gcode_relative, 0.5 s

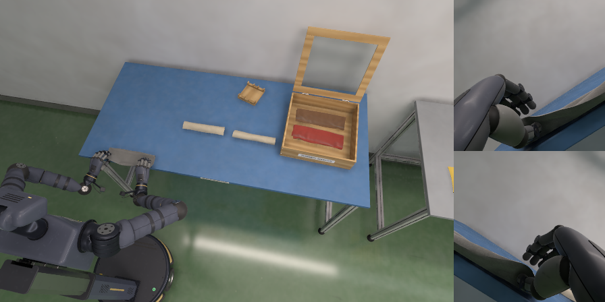R 548 -105 889, 85 15 -50, 49 9 86, 22, tips 15 28 124, 21 65 126, 4 65 126, -12 66 122, -28 68 109. L 553 107 890, 85 -18 -50, -49 10 -87, 22, tips 15 -29 124, 21 -65 125, 4 -65 126, -13 -66 122, -28 -68 109. Base. Camera -38 -758 2341, 45 12 -88, 19 -98 -4

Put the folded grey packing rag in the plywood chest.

T1 G91 G1 X3.6 Y-0.4 Z-3.9 A0.2 B14.0 C0.0 S22.1
T2 G91 G1 X3.8 Y0.4 Z-4.1 A0.5 B14.5 C0.1 S22.1
